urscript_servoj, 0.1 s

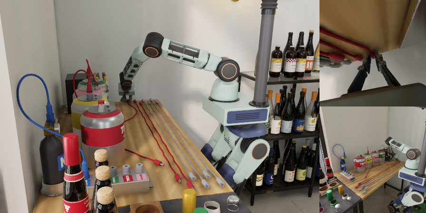R joints 9 68 -45 86 -23 19 -83, 433 -553 23, -13 -76 -64, 99 -17 0, 16. Torso joints 325. Base. Camera 671 1325 551, -22 -93 -29, -97 23 0
servoj([0.1602, 1.1887, -0.7783, 1.5087, -0.3986, 0.3346, -1.4545])
rq_move(225)
set_torso([0.325])
set_base([0.000, 0.000, 0.0000])

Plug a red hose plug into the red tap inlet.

servoj([0.1595, 1.1408, -0.7728, 1.5255, -0.4075, 0.3514, -1.4719])
rq_move(239)
